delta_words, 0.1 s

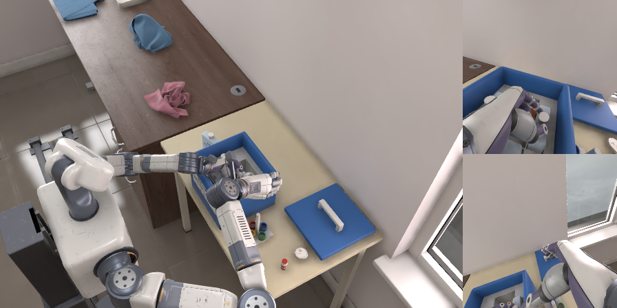R 79 1194 901, 4 66 75, 100 -1 -4, 96, tips 15 -12 123, 21 106 124, 4 106 125, -13 107 122, -28 104 102. L 24 1382 1023, 63 70 -34, -48 1 -88, 11, tips 15 -29 125, 15 -64 126, 7 -45 62, -10 -43 56, -22 -42 51. Base. Camera 1557, -1 77 64, 100 1 0

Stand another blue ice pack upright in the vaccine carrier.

R right 1 down 1 L right 1 down 3 tipaway 0 open 8t500507499i500492499m500500502r500501502l501501500 B500500500
